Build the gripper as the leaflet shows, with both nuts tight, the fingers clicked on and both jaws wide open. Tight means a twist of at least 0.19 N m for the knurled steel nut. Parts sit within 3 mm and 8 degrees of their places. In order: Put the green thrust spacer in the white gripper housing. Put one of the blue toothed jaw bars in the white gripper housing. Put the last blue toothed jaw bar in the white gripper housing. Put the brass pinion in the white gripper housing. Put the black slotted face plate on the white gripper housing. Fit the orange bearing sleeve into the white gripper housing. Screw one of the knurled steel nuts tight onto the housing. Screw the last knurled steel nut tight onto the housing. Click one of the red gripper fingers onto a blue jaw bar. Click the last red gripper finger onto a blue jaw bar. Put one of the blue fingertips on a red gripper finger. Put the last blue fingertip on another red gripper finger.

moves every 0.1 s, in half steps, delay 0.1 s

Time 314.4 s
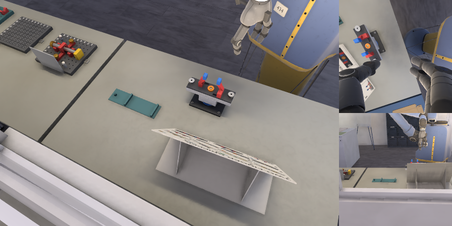C558 R564654418503600504580495560079t500448676i515550678m485550678e505546509

hold
hold
hold
hold
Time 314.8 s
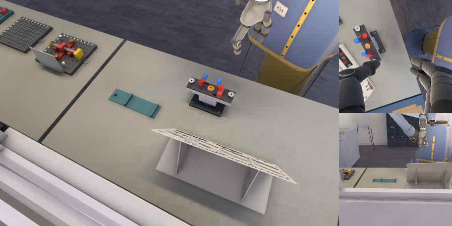C558 R564654418503600504580495560079t500448676i515550678m485550678e505546509

hold
hold
hold
hold
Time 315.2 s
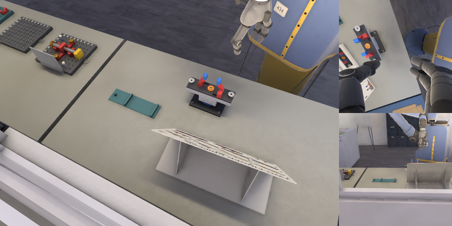C558 R564654418503600504580495560079t500448676i515550678m485550678e505546509

done
